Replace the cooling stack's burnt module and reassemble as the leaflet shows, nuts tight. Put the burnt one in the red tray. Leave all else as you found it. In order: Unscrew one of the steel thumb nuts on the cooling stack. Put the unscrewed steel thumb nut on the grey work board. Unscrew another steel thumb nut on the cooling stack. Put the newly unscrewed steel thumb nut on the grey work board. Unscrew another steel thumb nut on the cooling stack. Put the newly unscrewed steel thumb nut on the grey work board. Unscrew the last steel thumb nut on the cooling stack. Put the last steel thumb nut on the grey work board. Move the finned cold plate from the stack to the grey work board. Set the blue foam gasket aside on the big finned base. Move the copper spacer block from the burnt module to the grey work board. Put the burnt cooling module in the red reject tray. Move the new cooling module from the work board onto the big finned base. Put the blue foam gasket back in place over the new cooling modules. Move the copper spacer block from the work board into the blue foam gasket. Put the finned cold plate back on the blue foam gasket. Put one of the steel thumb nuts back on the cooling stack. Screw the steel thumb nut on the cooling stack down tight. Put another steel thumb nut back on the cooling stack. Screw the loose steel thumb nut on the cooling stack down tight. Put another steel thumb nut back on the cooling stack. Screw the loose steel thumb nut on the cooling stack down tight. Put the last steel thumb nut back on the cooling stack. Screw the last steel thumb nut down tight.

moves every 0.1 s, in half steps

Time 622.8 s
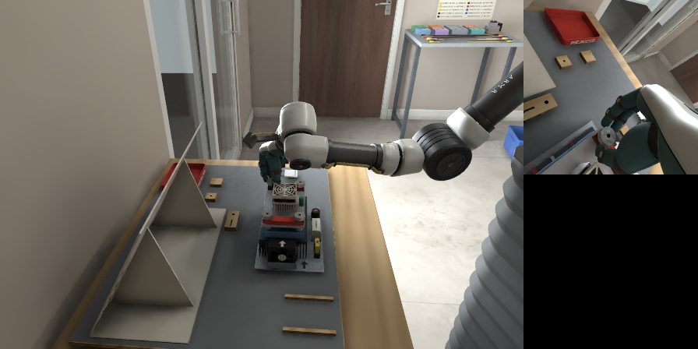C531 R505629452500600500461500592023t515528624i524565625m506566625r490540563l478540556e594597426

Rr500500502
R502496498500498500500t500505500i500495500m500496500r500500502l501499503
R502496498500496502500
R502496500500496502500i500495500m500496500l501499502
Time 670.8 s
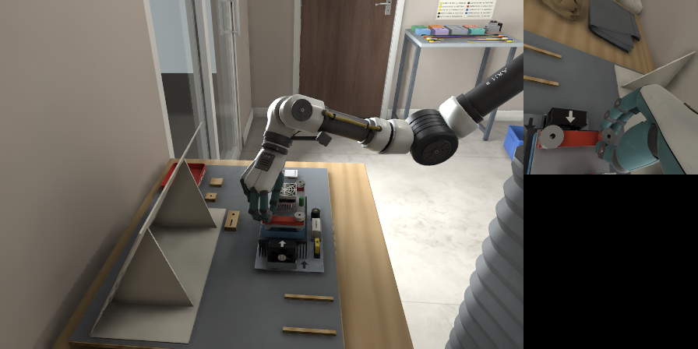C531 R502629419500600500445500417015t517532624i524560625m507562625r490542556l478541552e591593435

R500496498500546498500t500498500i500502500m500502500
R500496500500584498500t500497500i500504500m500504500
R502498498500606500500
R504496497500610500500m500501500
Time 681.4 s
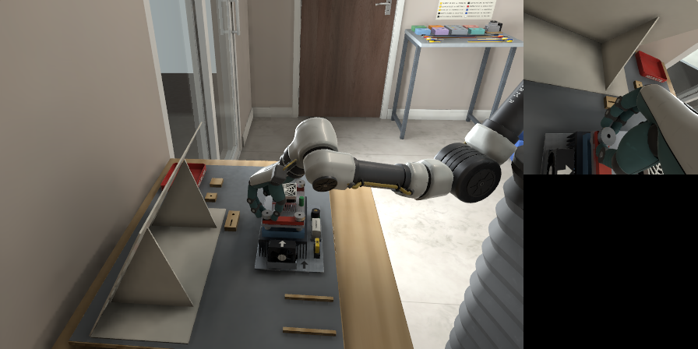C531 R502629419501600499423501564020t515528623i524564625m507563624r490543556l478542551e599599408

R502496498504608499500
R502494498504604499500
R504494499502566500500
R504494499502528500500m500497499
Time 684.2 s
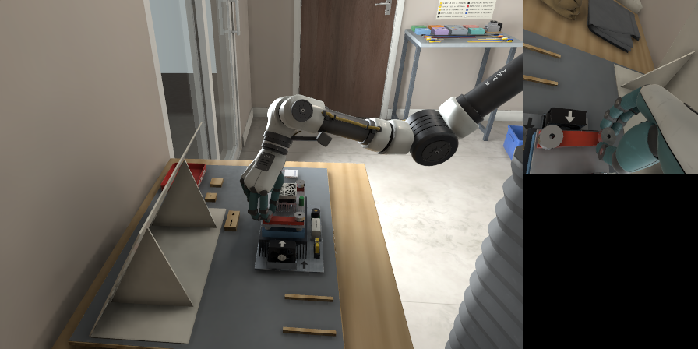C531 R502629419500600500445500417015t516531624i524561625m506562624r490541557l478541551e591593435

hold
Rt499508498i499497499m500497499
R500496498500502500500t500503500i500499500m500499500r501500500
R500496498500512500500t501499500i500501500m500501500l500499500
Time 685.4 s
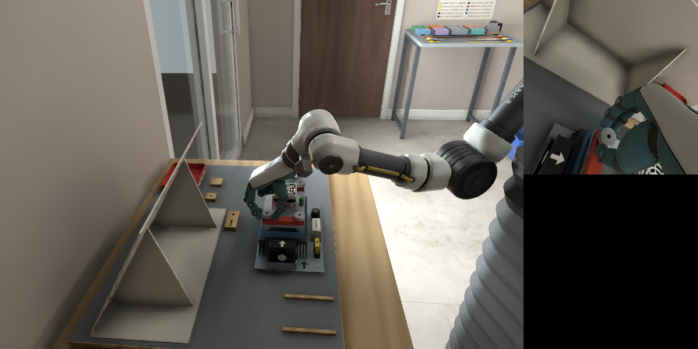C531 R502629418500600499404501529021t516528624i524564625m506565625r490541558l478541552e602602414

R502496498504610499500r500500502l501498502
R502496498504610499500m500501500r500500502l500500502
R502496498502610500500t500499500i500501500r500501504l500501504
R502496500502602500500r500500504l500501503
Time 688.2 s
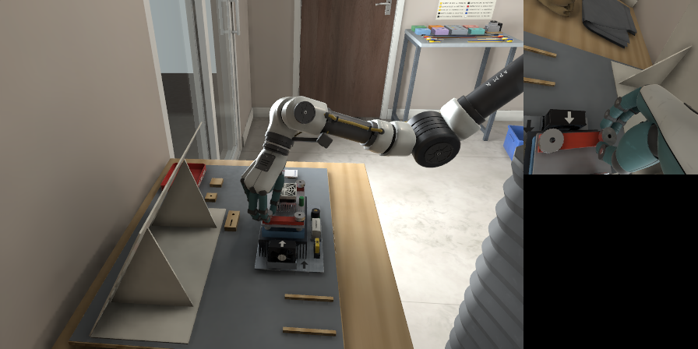C531 R502629419500600501443501418015t517531624i524561625m507562625r491541557l479540552e592594435

Rt497512497r499501499l500501499
R500494498
hold
Rt499506498i499498499m500497499
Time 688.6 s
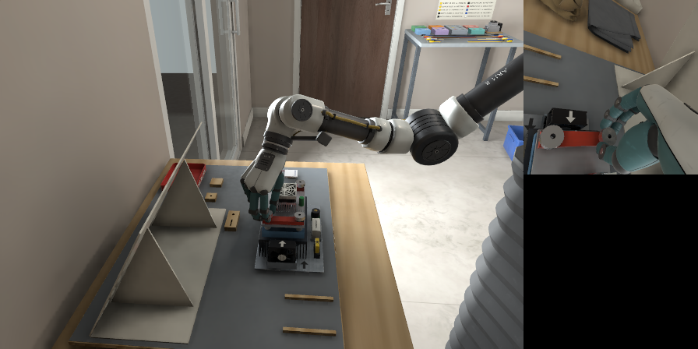C531 R502629419500600500445500417015t516531624i524561625m507562625r490541557l478541551e591593436

R500496498500504500500t501500500i500501500m500499500r501500500
R500496498500528500500t501498500i500502500m500502500
R500496498502568498500i500502500l500499500
R502496498502596498500
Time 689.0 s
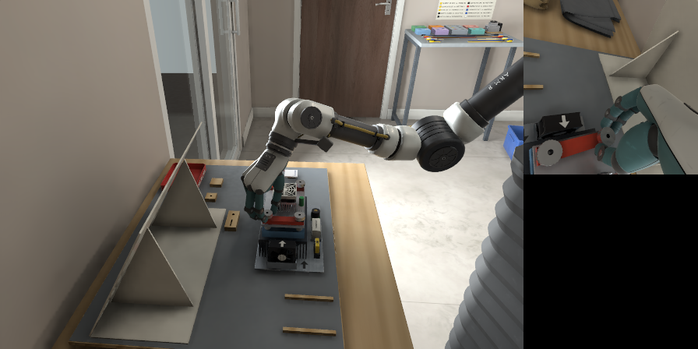C531 R502629419501600500422501438020t517529624i524563625m507564625r491541557l478540551e595596434

R504496497500608500500
R504496497500608502500
R502498498502610500500t500501499
R502498498502608500500
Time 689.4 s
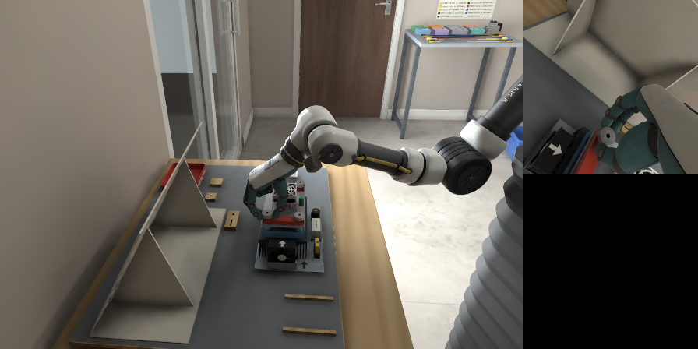C531 R502629419501600499401501510020t517529624i524563625m507564625r491541557l478540551e602602420

R502498498502610500500t499500500i500501500m500501500r499499502l500500502
R502496498502610500500
R502496498502610500500l501500502
R502496498504610499500r500500502
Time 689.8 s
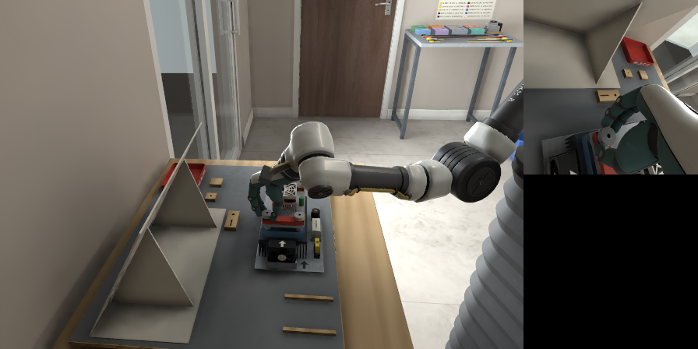C531 R502629419500600498430501571021t516529624i524564625m507565625r490540559l478540553e598598406

R502496498504608499500l501500502
R502494498502586500500i500501500m500501500r500500502l500500503
R502494500502544500500r500500502
Rr500500502
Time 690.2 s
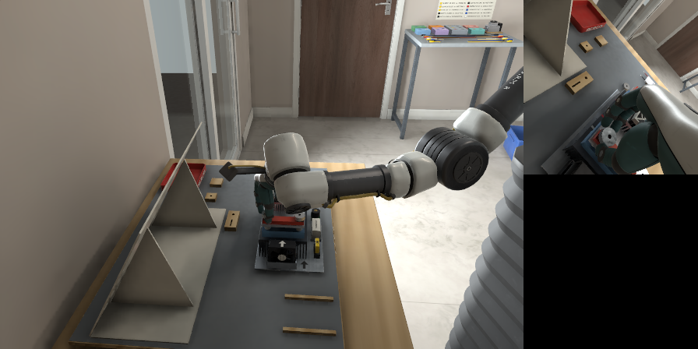C531 R501629419500600500480500598022t516529624i524565625m507566625r490540561l478540556e587587402

Rt500499500r500500502l500500501
Rr500500502
Rt499500500
Rt499504500i500497501m500495500r500500503l501499503
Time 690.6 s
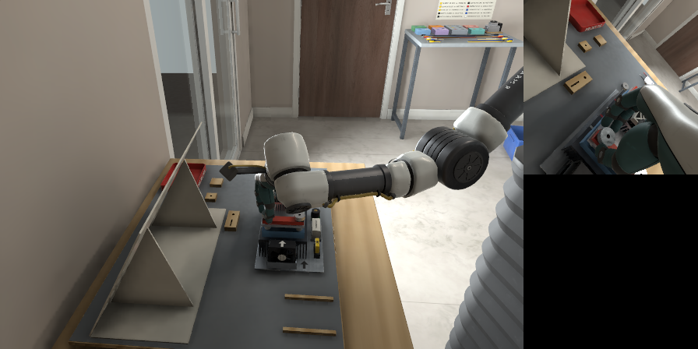C531 R502629419500600500480500598023t516528624i524565625m507566625r490540563l478540557e587587402

Rr500500503
R502496498500496500500t499500500i500497500
Rt500502500i500499500m499500500
R504498499500488500500t501508498i499498499m499497499r500500499l500501499
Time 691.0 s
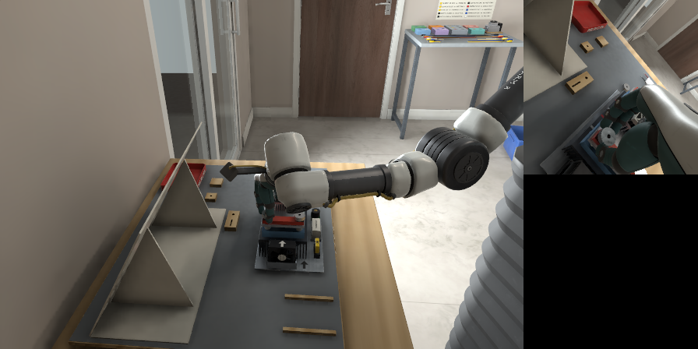C531 R502629419500600500478500597019t515529625i524563625m506563625r490540566l479539559e587587402

R504498497500454500500t501513496i499495498m499495497r500500497l500500497
R504498497500416500500t501515496i499494498m500494497l501500497
R504496499498398500500i499493498m500494497r500500497l501500497
R502496502498394500500r500500497l501501497
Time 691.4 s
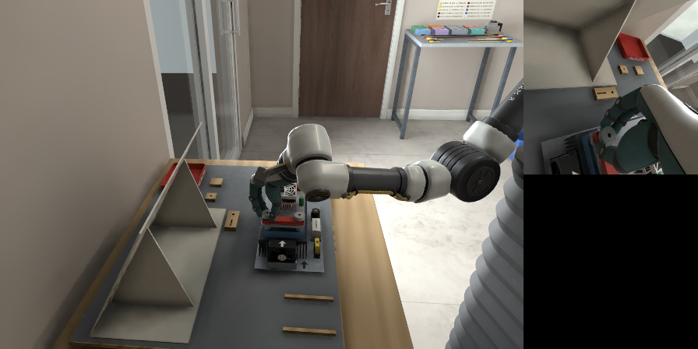C531 R502629418501600499427501569016t516532624i524562625m506562625r490540563l479539556e597596405

R502496500500392502500t500512496
R502496500500392502500m500494498r500500497l500500498
R500496500500394502500t499513496r500500497l500500498
R500496500498392500500
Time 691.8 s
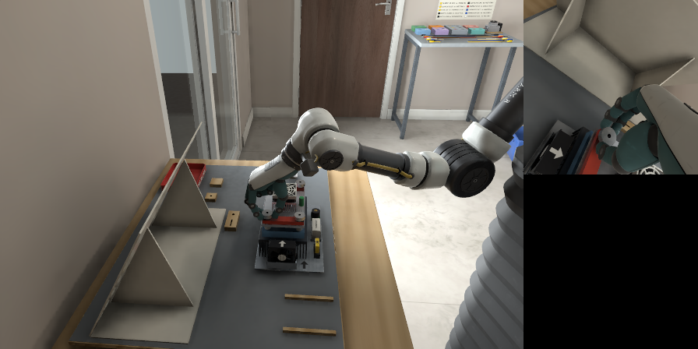C531 R502629418500600501400500499016t516531624i523561625m506562624r490540559l479540553e602602418

R502496500498392500500
R500496500498392500500r500501498l500501499
R500496498498392500500
R500496498498400500500
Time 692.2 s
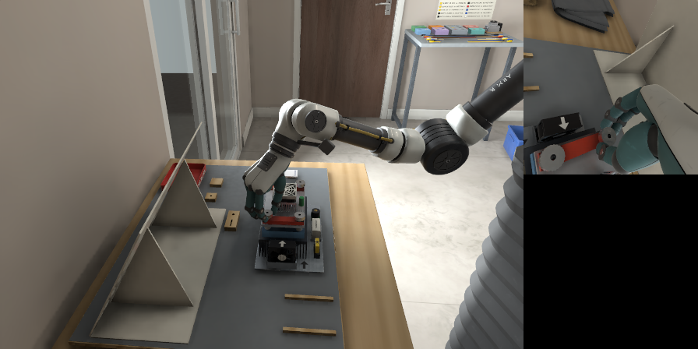C531 R502629419500600501430501429016t516531624i523561625m506562625r491541557l479541552e596598433

R500494498498436500500r499501499l500501499
R502494498498476498500
R502496498
Rt498514496i499495498r500502499
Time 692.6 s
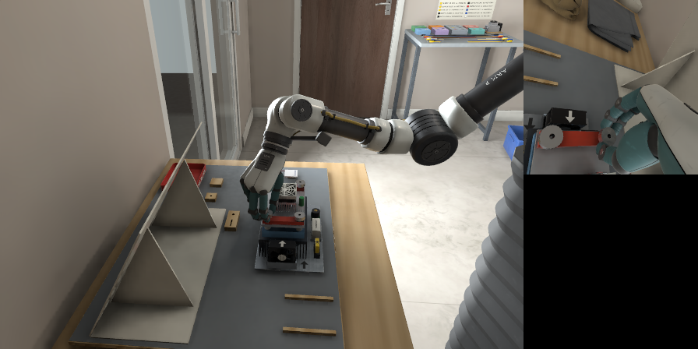C531 R502629419500600500445500417016t516531624i523561625m506561625r490542556l478541551e591593435

Rt499510497i500496499m500496499r500501499
Rt500503499i500499499m500499499r500500499
R500496498500510500500t501499500i500501500m500501500r500499501
R502496498500546500500t500498500i500503500m500503500
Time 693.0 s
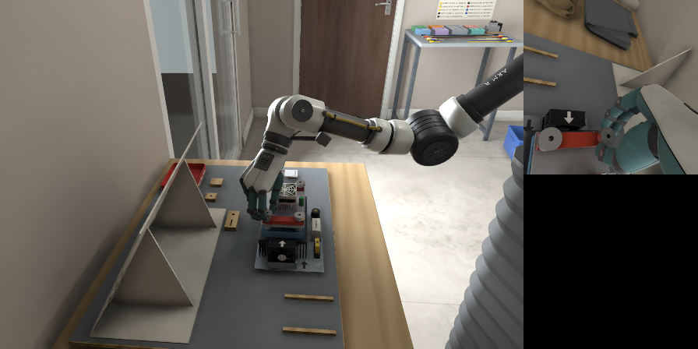C531 R502629419500600500439500421019t516529624i524562625m506562625r490542556l478542551e591593435

R502496498500584500500m500502500
R504498497500604500500
R504496497502608500500
R504498497502610500500
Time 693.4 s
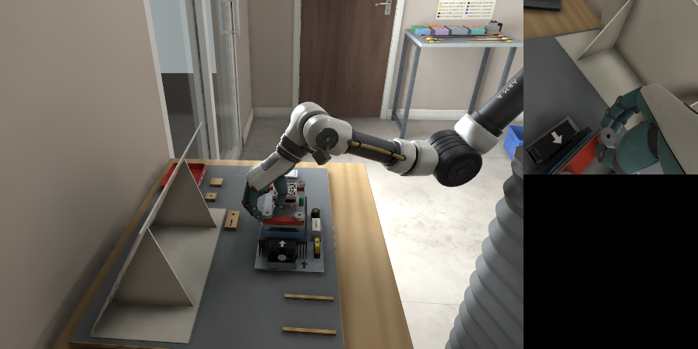C531 R502629419501600499404501472021t515528624i524564625m506564625r490542557l478541551e601601426

R502498498502610500500
R502498498502608500500
R502498498504608499500m500501500r500499502l500499501
R502496498504610499500
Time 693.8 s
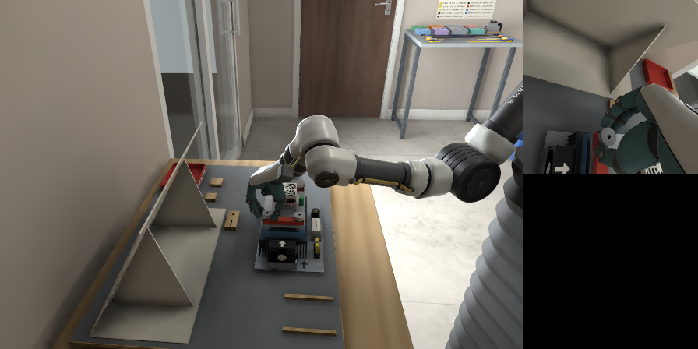C531 R502629418501600499417501556022t515528624i524565625m506564625r490541558l478541552e601600410

R504496497502610500500r500499502l500499501
R504496499502608500500i500501500r500500503l500500502
R504496499504602499500m500501500r500500504l501499505
R502494500504566499500r500500504
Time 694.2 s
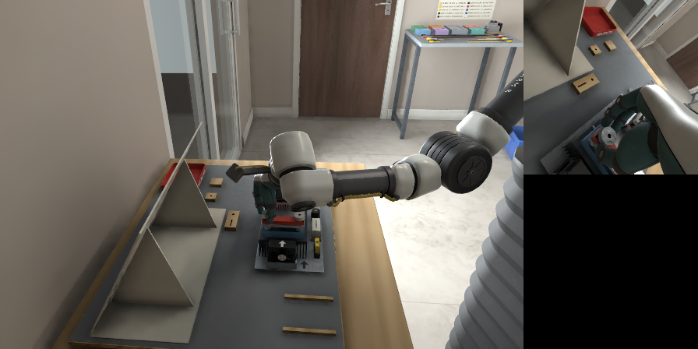C531 R502629418500600500476500597022t515528624i524565625m506565625r490541562l478540555e590590402

R504494499502526500500r500500504l501499504
Rr500500502
R504496499r500500502l500500502
hold
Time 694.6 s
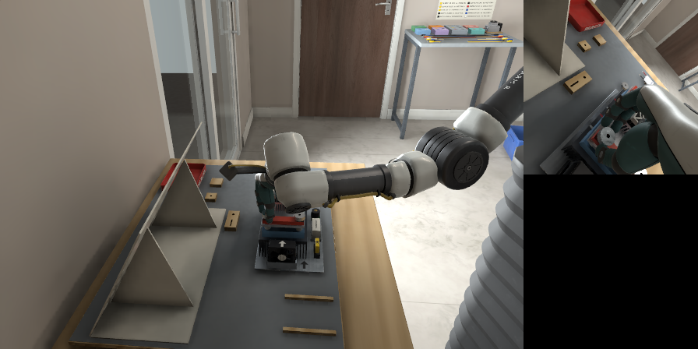C531 R502629419500600500481500598023t515528624i524565625m506566625r490540564l479539558e587587402

hold
R502498498500498500500t500504500i500497500m500496500r500500501l500500501
R502498498500496500500
R504496499500496500500t500504500i500497500
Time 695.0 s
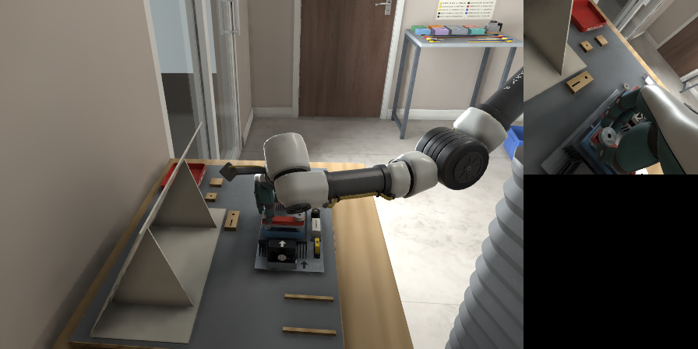C531 R502629418500600500479500598019t515530624i524563625m506563625r490540566l478539559e587587402

R504496499500488500500t500499500i500496500m500501500
R502496500500454500500t500503499i499500500m500499500
R502496500500416500500t500509498i499498499m500497499r500500498l501500498
R504496499500398500500t501515496i499496498m500494498r500500497
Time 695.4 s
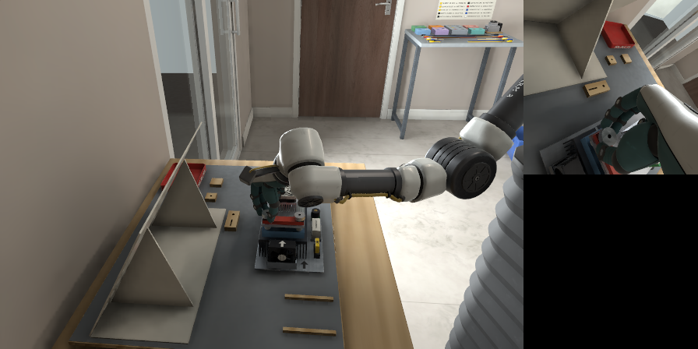C531 R502629418501600500441501581017t516531624i523563625m506563625r490540565l479539559e594594404

R504494499500394502500i499495499m500494498l501500497
R502494500500394502500t500513496i499494499m500493498r500500497
R500494500498392502500t499512496r500500497l501500497
R500494500498392500500
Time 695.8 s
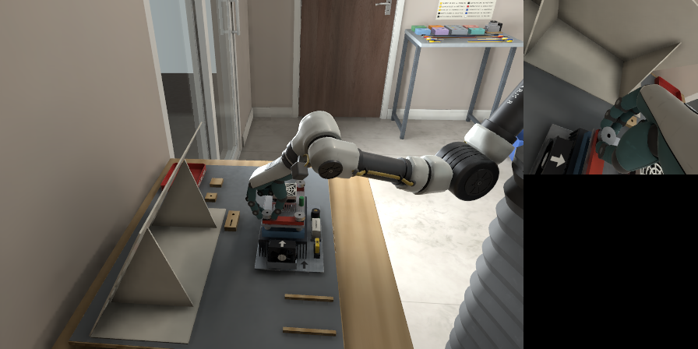C531 R502629419501600500402501518015t517532624i523562625m506562625r490540561l479539555e602602414

R500492498498392500500t498513496r500500497l500500498
R502492498498392500500l500500498
R502492498498392500500
R500492498498392500500r500501497l500501498
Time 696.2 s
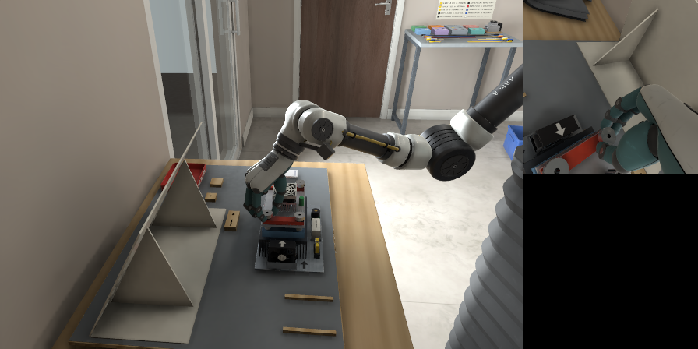C531 R502629419501600501418501443015t516532624i523562625m506562625r490540559l479539553e599600430

R500490498498400500500
R502490498496436501500
hold
R502490498498496500500r499501499l500501499
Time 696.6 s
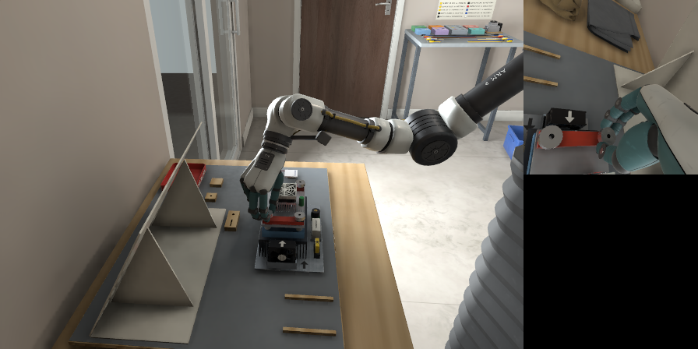C531 R502629419500600500445500417015t516531624i523562625m506562625r490541557l479540552e591593436

hold
R504496497
hold
hold
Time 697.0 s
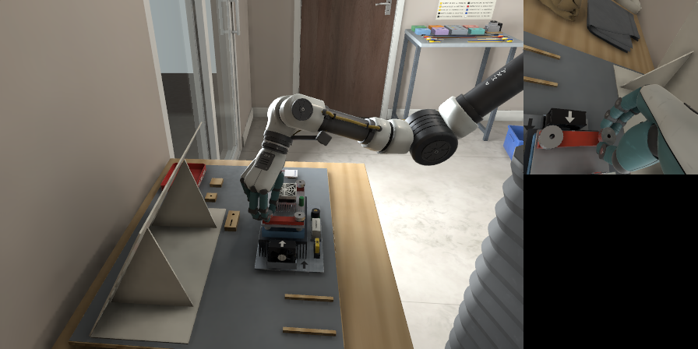C531 R502629419500600500444500417015t516532624i523562625m506562625r490542556l478541551e591593436

hold
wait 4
Rt498512496i500495498r500501500
R502494498500502500500t499506498i500498499m500497498
R500492498500510500500t500499500i500501500m500501500r500499500
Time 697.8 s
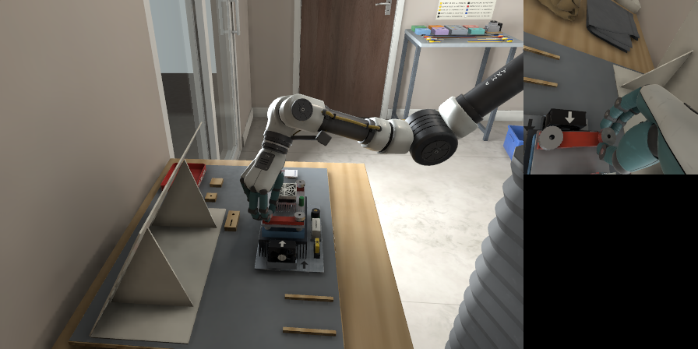C531 R502629419500600499444500417015t515531624i524561625m506562625r490542556l478541551e591593436

R500492498502546500500t501498500i499503500m500503500r500499500
R502494498502584500500t500497500i499504500m500504500
R504498497500602500500m500503500
R504498497500608500500
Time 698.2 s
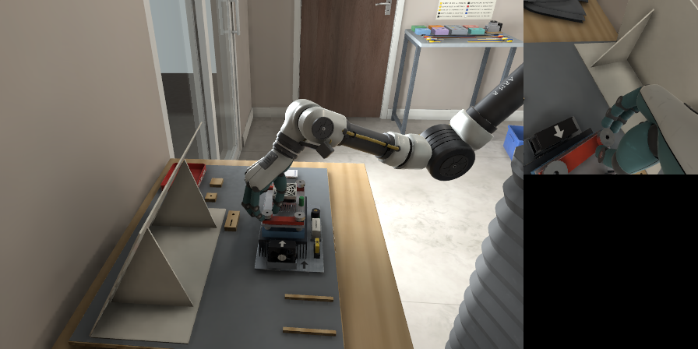C531 R502628418500600499407500462023t515527624i523565625m506566625r490541556l478541551e599600430

R502500500502610500500t501500500
R502500500504610499500i501500500r500500503l500500502
R504500499504610499500r500499503l500499503
R504500497502608500500t500501500
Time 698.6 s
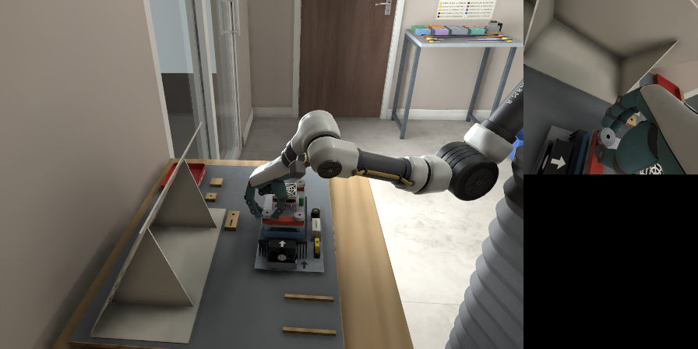C531 R502629418500600499408501539023t516527624i524565625m506566625r490541559l478541553e602601414

R502500498502608500500r500499505l501498505
R502500500504610499500t499500500r500500505
R502498500504608499500r500500504l500500503
R504498499502602500500r500500502l500500502
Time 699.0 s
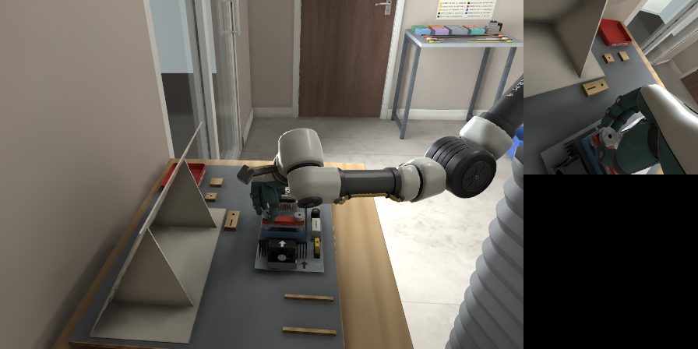C531 R501629418500600499462501592023t515528624i524565625m506566625r490540564l478539558e593593403

R504496499502564500500r500500502l500500502
R504494499502524498500r500500502
hold
hold
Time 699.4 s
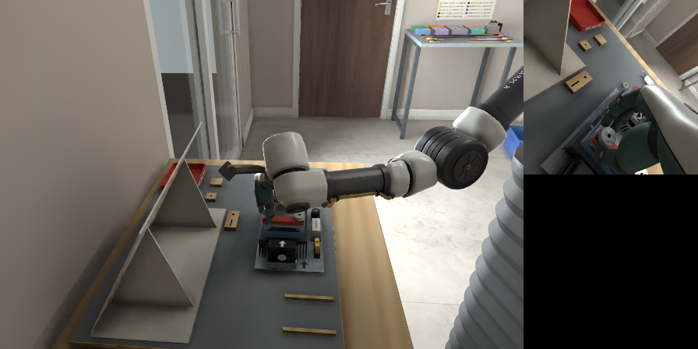C531 R502629418500600500481500598023t515528624i524565625m506566625r490540566l478539559e587587402

hold
R502498500
hold
R502498500
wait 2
R502496500500498502500t500505500i500496500m500495500
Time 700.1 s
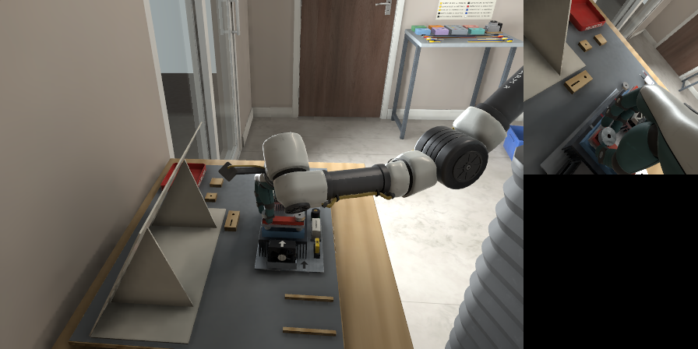C531 R502629419501600500480500598023t515528624i524565625m506566625r490540566l478539559e587587402

R502496500500496502500
R504496499500496500500t500505500m500495500
R504496499500490500500t500502499i500501500m500499499
R502498500500454500500t500507498i499499499m500497498r500500499l501500499
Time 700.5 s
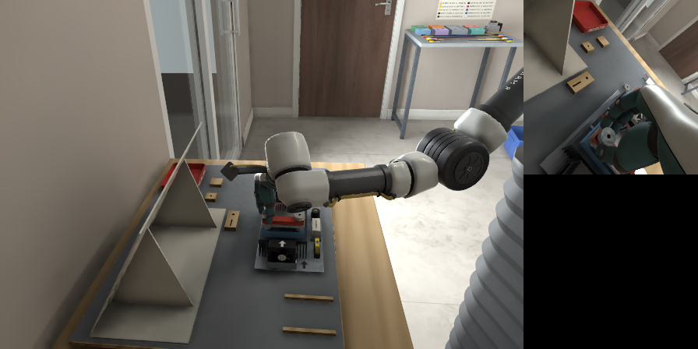C531 R502629419500600500476500597018t515530625i524562625m506563626r490540566l478539559e588588402

R502496500500416500500t501512496i499496498m500495497r500500497l501500497
R504494499500398500500t501515496i499494499m500493498
R504494501500394502500m500493498r500500497
R502494502500392502500t498513496r500500497l501500498
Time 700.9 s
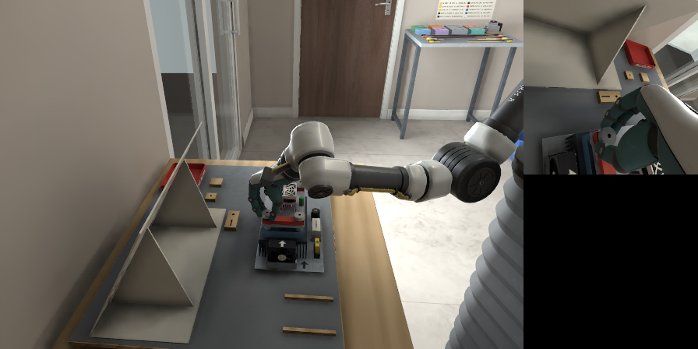C531 R502629418501600500421501561015t518532624i523561625m507562625r490540563l479539557e599599408

R502494500500392502500i499495498l501501498
R500494500500394502500t497512496r500500497l500501498
R500494500498394500500r500500497l500500498
R502492500498390500500
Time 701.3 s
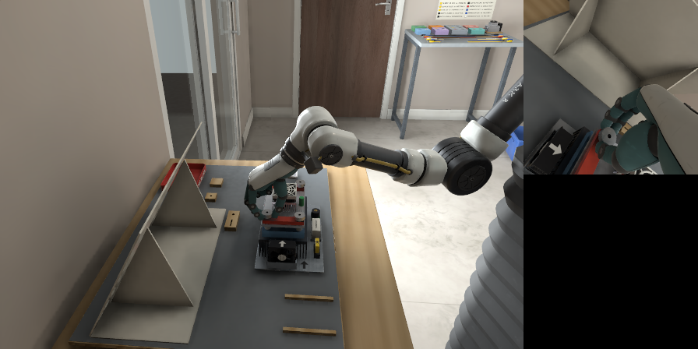C531 R502629419501600501401501489015t517531624i523561624m507562625r490540560l479540554e602602422

R502492500498392500500t497513496i500496499r500501497l500501498
R500492500498392500500
R500492500498400500500
R500490500496434501500r500501499l500501499
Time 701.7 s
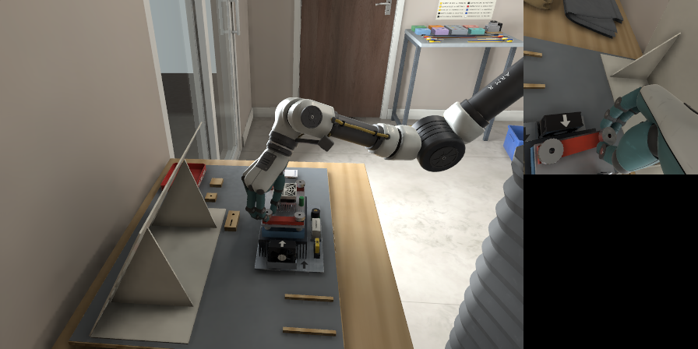C531 R502629419500600501435501424015t516532624i524561625m507563626r490541557l479541552e593595434

R500492500498474500500
hold
Rt499510497i499497499r499501499
R504496497498500500500t500507498i499499500m499493497l500500499
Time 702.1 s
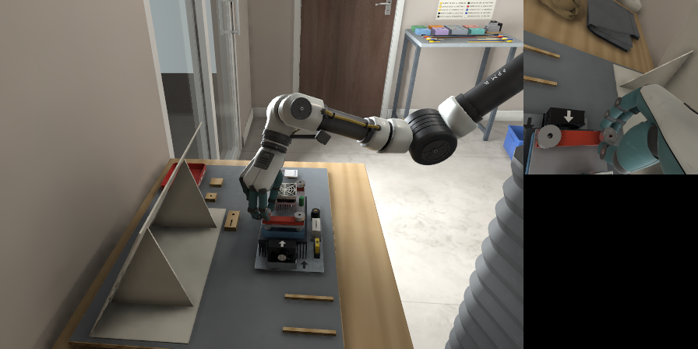C531 R502628419500600500444500417015t514532624i524561625m507563626r490542556l478542551e591593435

Rr499501499
R504494497
R502492498i500498499m500494497r500501500
R502490498
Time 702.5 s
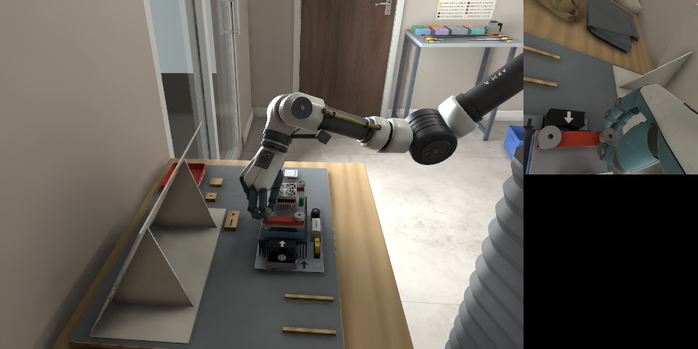C531 R502628419500600500445500417016t514531624i523561625m506563626r490543556l478542551e591593436

R502488498
hold
hold
R504496499
hold
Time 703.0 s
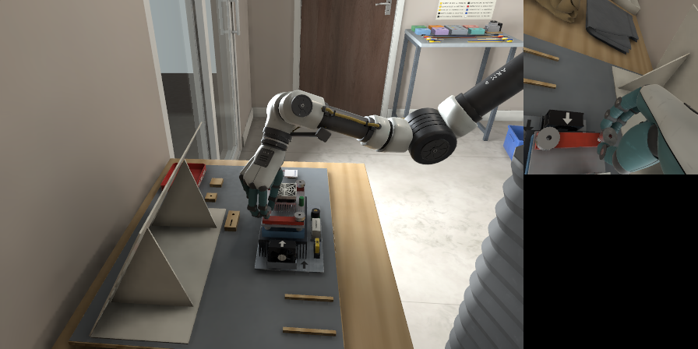C531 R502627419500600500444500417016t514531624i524561624m506563625r490543556l478542551e591593436

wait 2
R502494498
hold
R504494497
hold
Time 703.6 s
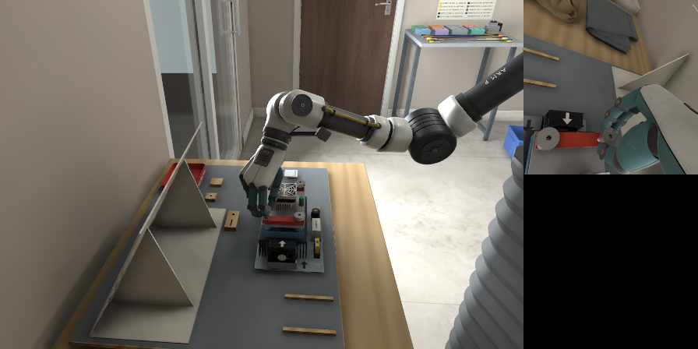C531 R502627419500600500445500417016t514531624i524561624m506563625r490543556l478542551e591593436

hold
hold
R502474500500508500500
R503452504500516500500
